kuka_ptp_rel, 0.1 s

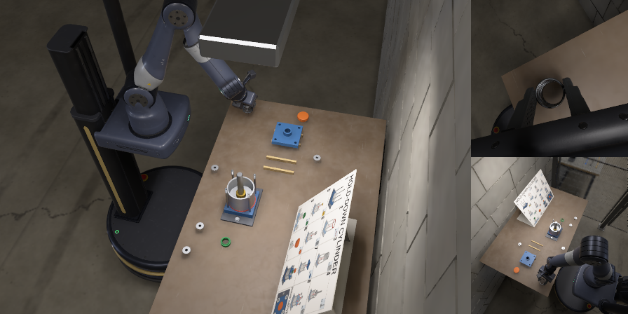R joints -14 35 117 67 32 55, 387 194 53, 10 52 -85, 98 -18 0, 41. Torso joints 532. Base. Camera 755 -1036 1345, -21 58 -78, 96 27 -5

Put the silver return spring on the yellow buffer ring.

PTP_REL {A1 0.76, A2 -2.83, A3 -0.01, A4 -3.65, A5 1.23, A6 4.63}
GRIP(27.9)
